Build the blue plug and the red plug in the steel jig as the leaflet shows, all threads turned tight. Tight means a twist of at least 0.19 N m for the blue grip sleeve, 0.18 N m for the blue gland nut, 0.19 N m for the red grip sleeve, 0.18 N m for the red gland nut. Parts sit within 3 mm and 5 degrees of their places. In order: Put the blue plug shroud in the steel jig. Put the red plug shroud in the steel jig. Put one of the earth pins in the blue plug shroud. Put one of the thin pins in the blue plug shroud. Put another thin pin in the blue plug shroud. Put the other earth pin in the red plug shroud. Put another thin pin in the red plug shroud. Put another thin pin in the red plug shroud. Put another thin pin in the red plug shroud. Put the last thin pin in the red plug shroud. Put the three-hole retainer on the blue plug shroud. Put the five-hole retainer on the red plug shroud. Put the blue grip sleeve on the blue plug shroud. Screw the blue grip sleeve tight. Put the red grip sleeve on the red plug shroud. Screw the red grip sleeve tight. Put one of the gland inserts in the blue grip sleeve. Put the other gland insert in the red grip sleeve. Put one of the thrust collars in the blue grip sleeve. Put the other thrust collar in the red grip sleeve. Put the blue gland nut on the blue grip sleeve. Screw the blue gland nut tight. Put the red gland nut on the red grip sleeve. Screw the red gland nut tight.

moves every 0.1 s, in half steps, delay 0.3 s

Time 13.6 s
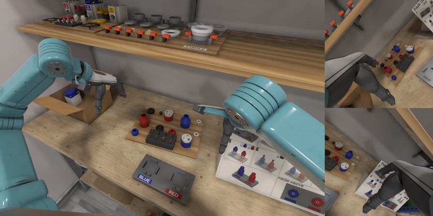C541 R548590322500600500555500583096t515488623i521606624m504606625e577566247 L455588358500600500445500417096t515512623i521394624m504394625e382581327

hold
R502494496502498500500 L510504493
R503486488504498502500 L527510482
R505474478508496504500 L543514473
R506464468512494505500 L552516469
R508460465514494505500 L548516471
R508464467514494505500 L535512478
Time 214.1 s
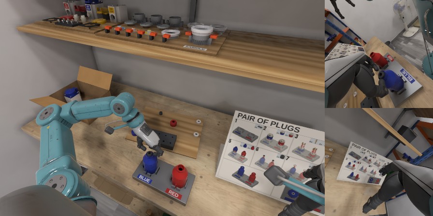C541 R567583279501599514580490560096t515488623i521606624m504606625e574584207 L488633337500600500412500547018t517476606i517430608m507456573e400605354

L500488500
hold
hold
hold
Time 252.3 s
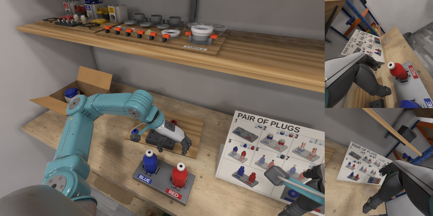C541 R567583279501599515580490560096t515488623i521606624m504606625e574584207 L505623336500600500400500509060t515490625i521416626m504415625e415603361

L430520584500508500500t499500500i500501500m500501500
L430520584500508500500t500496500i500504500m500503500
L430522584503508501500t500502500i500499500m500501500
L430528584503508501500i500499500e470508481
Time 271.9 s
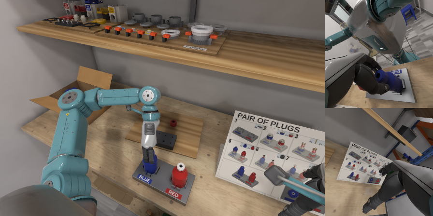C541 R567583279501599515580490560096t515488623i521606624m504606625e574584207 L487632335500600501477499597048t515485624i521422625m504422625e414597360

L502500499500406500500t500495500i500505500m500505500
L502498499499440498500t500495500i500505500m500505500
Lt500496500i500505500m500505500
L500500500498496501500t500501500i500505500m500505500
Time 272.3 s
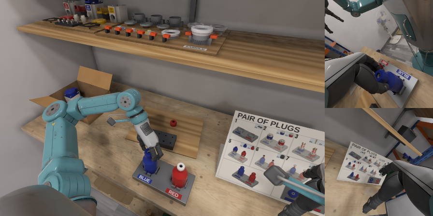C541 R567583279501599514580490560096t515488623i521606624m504606625e574584207 L487632335500600501418499557041t516482624i521425625m504426625e401606355

Li501500500m500503500
Lt500494499i500502499m500501499
Lt501488498i500504499m500501499
L498502501500522500500t501486497i499508498m500503498
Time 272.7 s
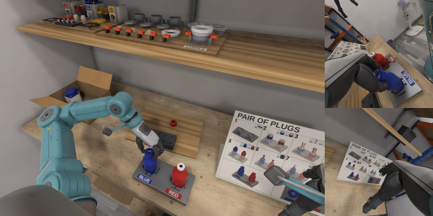C541 R567583279501599514580490560096t515488623i521606624m504606625e574584207 L488632335500600500409500541035t515481625i521430626m504431626e400607354

L498502501500562500500t501488498
L498500501500590500500i500509498m501505499
L500500500500600500500t500489498m501504499e562454525
L500500500500602500500
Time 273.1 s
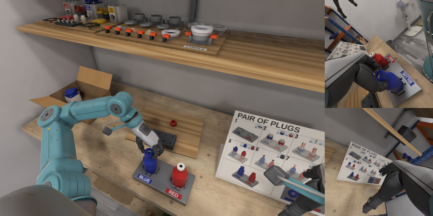C541 R567583279501599514580490560096t515488623i521606624m504606625e574584207 L487632335500600500414500551033t516478624i521429625m504430625e402605355

L498500501502602499500e578450521
L498502501502602499500
L498500501502600499500
L498502501500600500500e584462507
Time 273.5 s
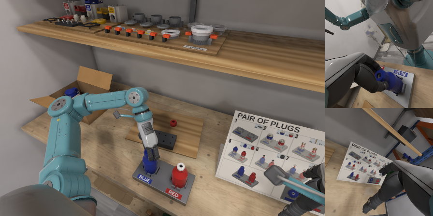C541 R567583279501599514580490560096t515488623i521606624m504606625e574584207 L487632335500600500469500595033t516478624i521430625m504431625e416596360

L499502503500602500500
L501500502500602500500t500494499i500504499m500502499
L501502502500600500500t501500500i500499500m500500501
L500502500500578500500t500501500m500499500e547488496
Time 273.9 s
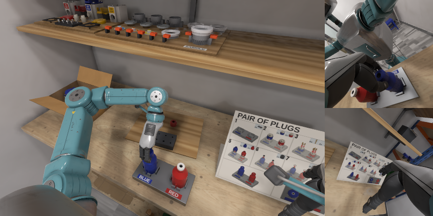C541 R567583279501599514580490560096t515488623i521606624m504606625e574584207 L487632335500600500541500591033t516478624i521430625m504431625e433588362

L500500500500538500500t500501500i500498500m500498500
L498500501502488499500t500502500i500498500m500498499
L498500501502440499500t500502500i500497500m500497500
L499500498500410500500t499505500i500495500m500494500e445512503
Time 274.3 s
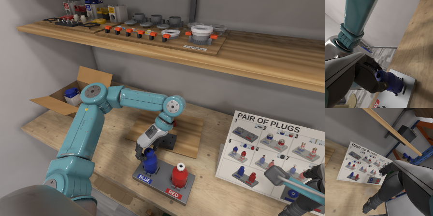C541 R567583279501599514580490560096t515488623i521606624m504606625e574584207 L487632336500600500586500550036t516480624i521428625m504429625e443586361

L501500497500400500500t499504500m500494500
L501500497500398500500t499502500m500496500
L500500500500398500500
L500500500499400498500e413532487
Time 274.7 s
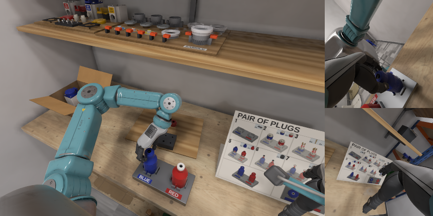C541 R567583279501599514580490560096t515488623i521606624m504606625e574584207 L487632335500600501556499583044t516484624i522424625m504424625e433589362

L502500499499400498500
L502500499500400500500
L502500499498398501500
L502500499498398501500t500494500i500505500m500505500
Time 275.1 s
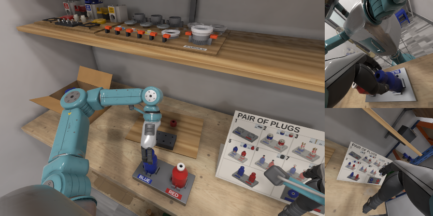C541 R567583279501599514580490560096t515488623i521606624m504606625e574584207 L487632335500600501486499599047t515485624i522422625m504422625e415596360

L500500500500400500500
L500498500499422498500t500494500i500505500m500505500
L502498499499460498500t500496500i500505500m500505500
L500500500498510501500t500496500i500499500m500505500
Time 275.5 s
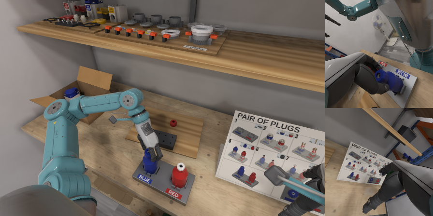C541 R567583279501599514580490560096t515488623i521606624m504606625e574584207 L487632335499600501423499564042t515482624i522425625m504425625e402605355

L500502500498560501500t500501500m500505500
L497502499500590500500t500498500i499502500m501500500
L497500499500600500500t500493498i499506499m500501499e562454525
L498500501500602500500t501488498i499509499m500501499
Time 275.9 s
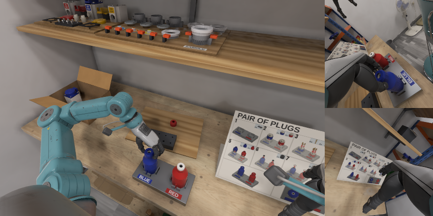C541 R567583279501599514580490560096t515488623i521606624m504606625e574584207 L487632335500600500414500551035t515479625i522427625m504430625e402605355

L500500500500602500500t500488498m500503499e580448522
L500500500500602500500i500509498m500504499
L499500503502602499500t500489498
L498500501500602500500e582466508
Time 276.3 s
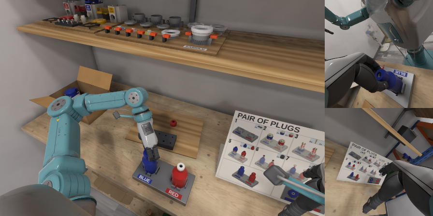C541 R566583279501599514580490560096t515488623i521606624m504606625e574584207 L487632335500600500469500595033t516477624i521428625m504430625e416596360

L498500501500602500500
L501500502500600500500t500494499i500504500m500502500e575472498
L501500502500600500500t500499500i499500500m500499500
L500500500500578500500t500501500i500499500
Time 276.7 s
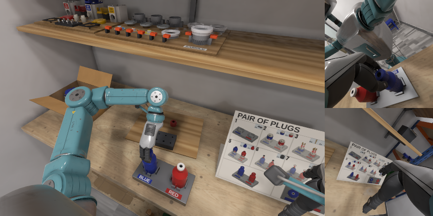C541 R567583279501599514580490560096t515488623i521606624m504606625e574584208 L486632335500600500541500591032t515477624i521429625m504431625e433589362

L500500500500538500500t500502500i500499500m500498500
L498500501502488499500t500502500i500498500m500498500
L498500501502440499500t500502500i500497500m500497500e465504502
L499500498500410500500t500506500i500495500m500494500
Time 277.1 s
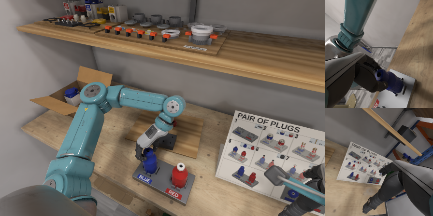C541 R567583279501599514580490560096t515488623i521606624m504606625e574584208 L487632335500600500586500551035t515479625i520427626m504430625e443586361

L501500497500400500500m500494500
L502502499500400500500e423522498
L500500500499400498500t500501500
L499500498499398498500
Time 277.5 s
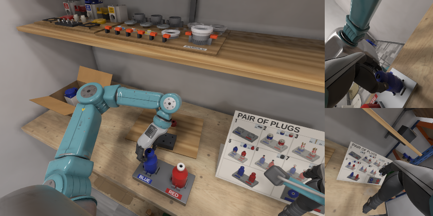C541 R567583279501599515580490560096t515488623i521606624m504606625e574584207 L487632335500600501556499583044t515483625i521423626m504425625e433589362

L501500497500398500500
L502500499498400501500
L503500501500400500500
L502500499500400500500t500494500i500506500m500505500
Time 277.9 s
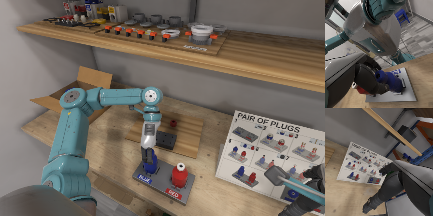C541 R567583279501599515580490560096t515488623i521606624m504606625e574584207 L487632335500600501485499599048t515485625i521422626m504422625e416596360

L500500500499398498500
L500498500497420499500t500494500i501506500m500505500
L502498499497460499500t500495500i501506500m500505500
Lt500495500i500501500m500505500
